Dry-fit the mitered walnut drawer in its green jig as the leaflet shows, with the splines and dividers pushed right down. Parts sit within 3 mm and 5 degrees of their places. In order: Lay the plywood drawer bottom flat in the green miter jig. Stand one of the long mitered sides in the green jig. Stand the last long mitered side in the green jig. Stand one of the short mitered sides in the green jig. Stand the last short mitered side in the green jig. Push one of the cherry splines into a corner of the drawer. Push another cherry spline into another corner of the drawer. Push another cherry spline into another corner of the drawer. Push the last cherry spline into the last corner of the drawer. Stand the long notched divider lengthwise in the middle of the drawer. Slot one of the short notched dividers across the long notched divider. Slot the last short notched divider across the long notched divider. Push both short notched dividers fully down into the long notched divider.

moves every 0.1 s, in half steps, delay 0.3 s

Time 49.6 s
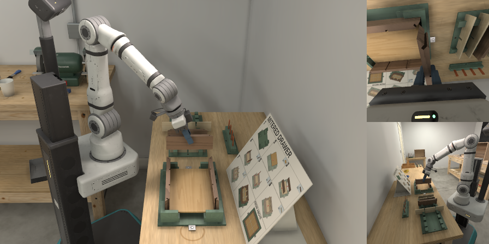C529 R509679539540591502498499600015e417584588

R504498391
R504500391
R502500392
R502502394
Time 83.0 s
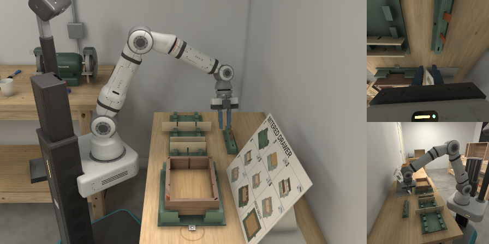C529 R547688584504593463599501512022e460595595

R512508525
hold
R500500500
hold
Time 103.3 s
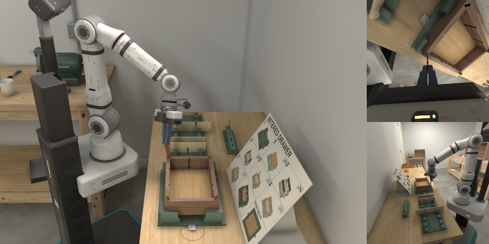C529 R484681539492591460569476432003e412584590

R502502500501500510500
R506502500503500514500
R508502499503500516500
R508504497507500516500
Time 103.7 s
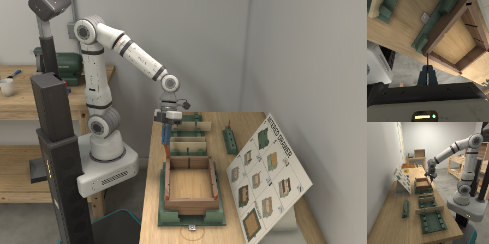C529 R484682539490591459570477432003e412584590

R506506496509498511500
R506506496511500509500
R506506496511500511500
R506510496511500511500
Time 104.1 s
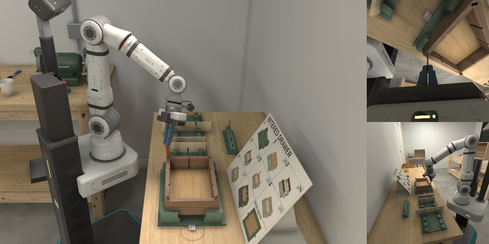C529 R486682539481590461572486432003e419584588

R504512496509500509500
R504512496508500505500
R502512498506500504500
hold
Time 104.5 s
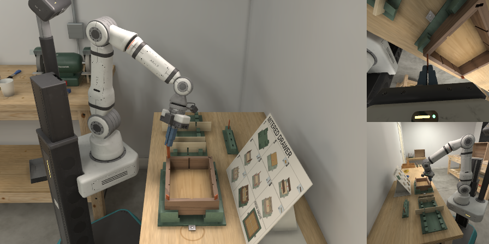C529 R487682538474591467573496431003e425584585

hold
R500520500
R500530500
R500536500
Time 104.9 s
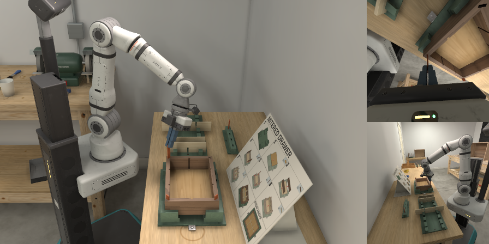C529 R487683537472591470573500431003e428584584

R500536500
R500536500
R500536500
R500536500
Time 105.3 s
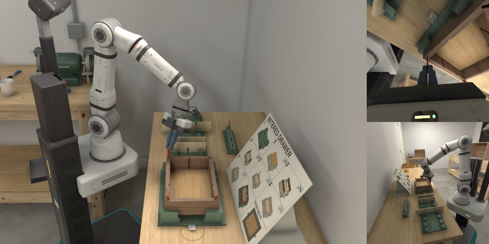C529 R487686537471591470573500431003e429585584

R500536500
R500534500
R500528500
R500520500
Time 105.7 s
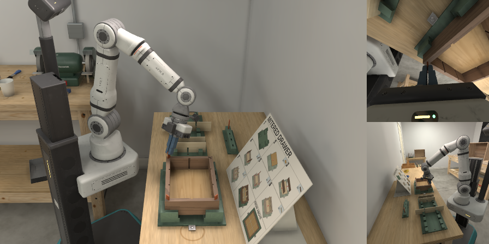C529 R487691537471591470573500431003e432585582

hold
hold
R500508500
R500502500502500500513
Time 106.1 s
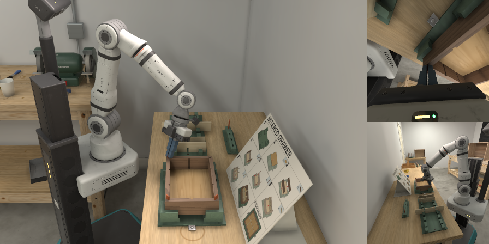C529 R487694537471591470573500431003e434586582

hold
hold
hold
R500500500
hold
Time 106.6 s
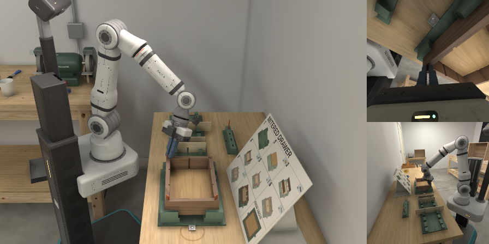C529 R487694537471591471573501431010e434586582

hold
hold
R500480500
R502458504
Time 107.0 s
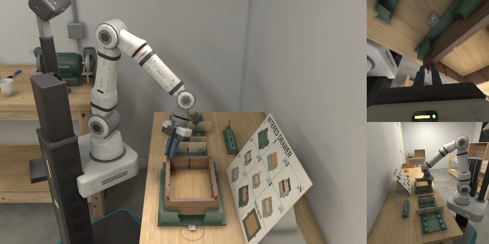C529 R487694537471591471573501431016e434586582

R518452525500494500500
R536460547500488500503
R553472566502484498500
R560484576502480498500
R564492579502478500500
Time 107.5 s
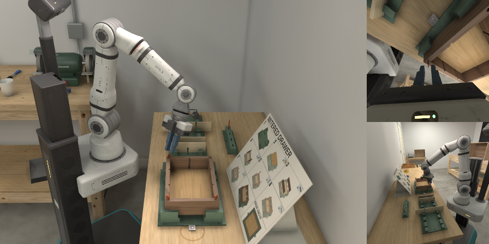C529 R489688539472591471574501432016e430585584

R564496581502478500500
R564500581502480500500
R564502581502480498503
R566504583502478498500
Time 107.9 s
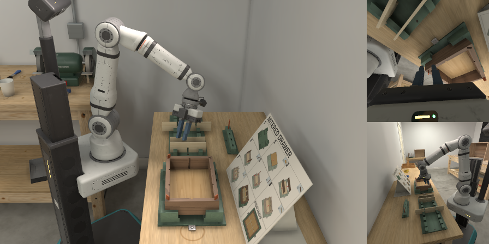C529 R501683554477592467582501443019e433585586

R564502583502478500500
R564504581502478500500
R564506581502478500500
R564508581500480498500
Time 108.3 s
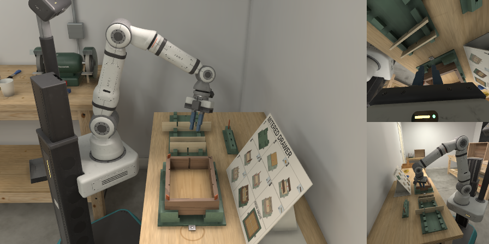C529 R515683572483592465590500457021e441587590

R564508581500480498500
R564510579500478500500
R564510579500478500500
R564514581498480500500
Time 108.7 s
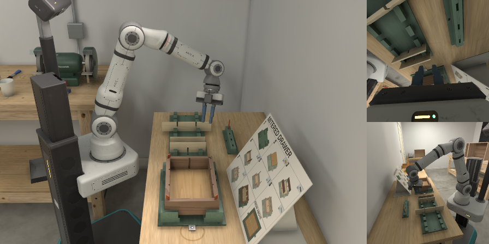C529 R528684590488592463596501472022e451591596

R562516580498480500500
R560518576498480500500
R553518568500482500500
R542518555500486500500
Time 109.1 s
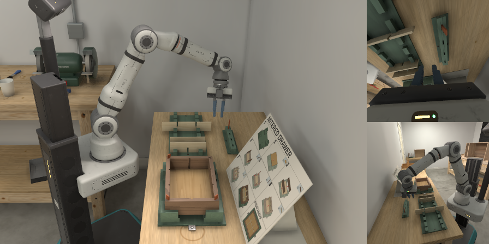C529 R542687607494592461599501487022e463597604

R531516538500488498500
R516510521
hold
R500500500500500500500
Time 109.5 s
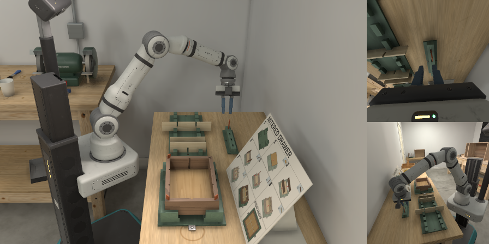C529 R553691622499591459600501500022e472605612

hold
R500502498500500500497
R499518490
R501534482500500500494
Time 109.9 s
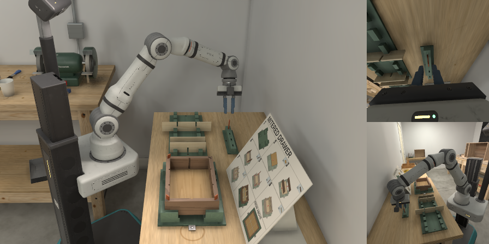C529 R555692624501591459600501503022e474606614

R501542480
R499538482
R499524490
hold
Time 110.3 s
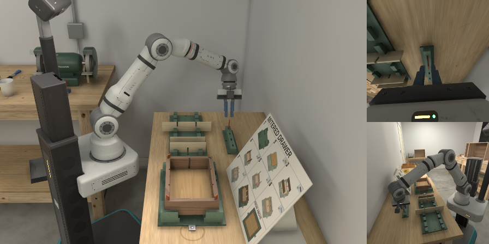C529 R555697622500591459600501503016e475607613

hold
R500498498500500500484
hold
R500500500
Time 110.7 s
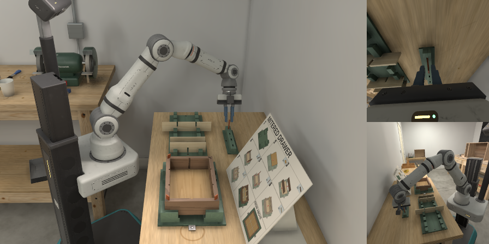C529 R555701620500591459600501503016e476608613

hold
hold
hold
R498476500
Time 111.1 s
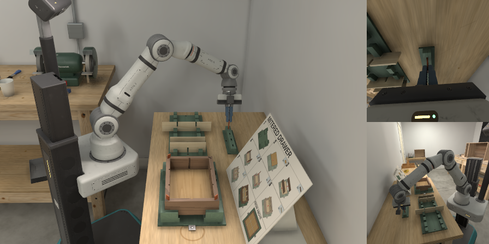C529 R555701620500591459600501503003e476608613

R498450498
R495426488500498500500
R492420475500494502500
R482430445500484506500
R472450416501476508500
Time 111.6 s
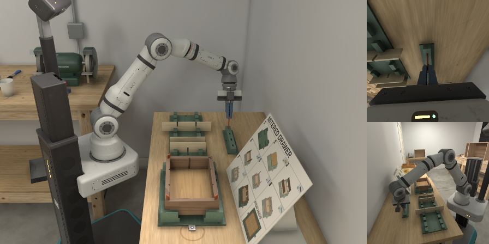C529 R555694620501591459600501503003e474606612

R468464400501472510500
R468470398501472510500
R466474398501472510500
R466476396499470510500
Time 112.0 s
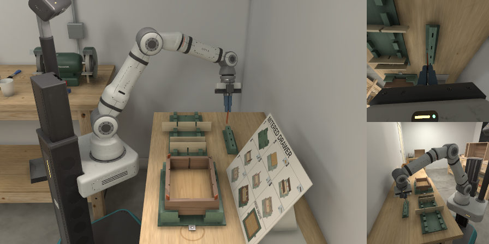C529 R551681606502592460599505516003e466599605

R466478394499470508500
R466482396499470508500
R466486396497470510500
R466488394497470510500
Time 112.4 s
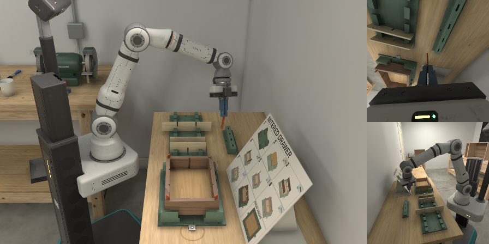C529 R543675582505592461591512540003e452591593

R468492394497470510500
R466494394497470508500
R468502400495472508500
R471510410495474508500
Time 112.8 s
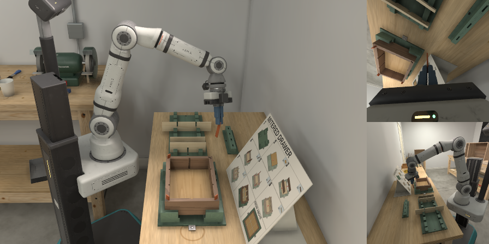C529 R537673562507592462581518556003e446588589

R482526441496482506500
R492538475
R500528494
R500512500
